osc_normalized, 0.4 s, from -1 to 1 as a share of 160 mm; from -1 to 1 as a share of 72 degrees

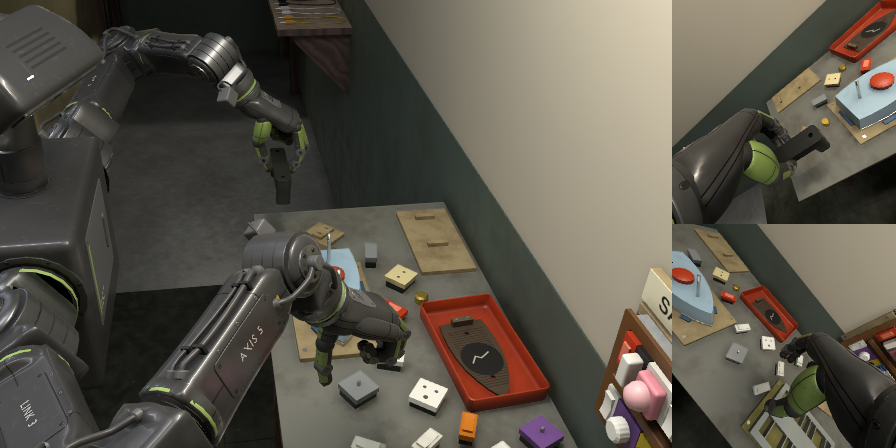R 417 -224 153, 0 0 -100, 94 34 0, 68, tips 15 5 125, 24 88 126, 6 88 126, -10 40 66, -21 39 59. L 375 282 158, 0 0 -100, -100 1 0, 22, tips 15 -28 124, 24 -66 125, 6 -66 125, -10 -42 56, -22 -42 51. Base. Camera 271 -856 782, 15 82 -55, 99 -16 3

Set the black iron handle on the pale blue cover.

[0.000, 0.000, 0.000, 0.000, 0.000, 0.000, -0.42, 0.000, 0.000, 0.000, 0.000, 0.000, 0.000, 0.000, 0.000, 0.000, 0.000, 0.000, 0.000, 0.000, 0.000, 0.000, 0.127, -0.439, 0.165, -0.007, 0.001, 0.002, 0.85, 0.000, 0.000, 0.000, 0.000, 0.000, 0.000, 0.000, 0.000, 0.000, 0.000, 0.000, 0.000, 0.000, 0.000, 0.000, 0.000, 0.000, 0.000]
